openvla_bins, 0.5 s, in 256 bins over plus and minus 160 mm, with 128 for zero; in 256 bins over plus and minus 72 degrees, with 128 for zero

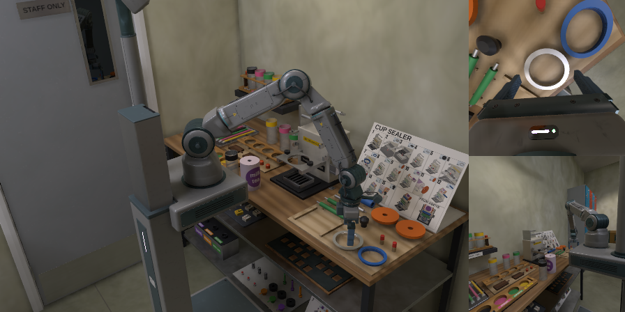R 399 265 1549, 6 89 45, -13 46 -88, 110. Base. Camera 1785, -7 -89 -46

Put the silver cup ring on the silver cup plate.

129 147 138 128 128 128 255 128 128 128
